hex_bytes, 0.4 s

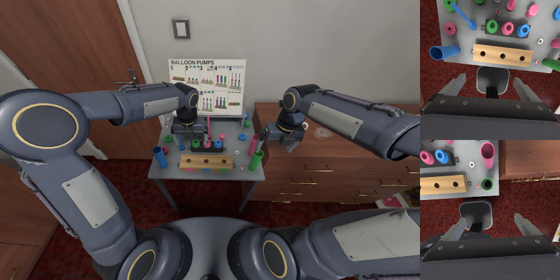R 239 457 330, 0 100 0, 100 0 1, 110. L -79 492 392, 0 100 0, 100 0 0, 110. Base. Camera 744, 0 78 63, 100 0 0

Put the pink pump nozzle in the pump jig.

81C7FC80980080080000081B7FC80C800800800000C1288A7D8
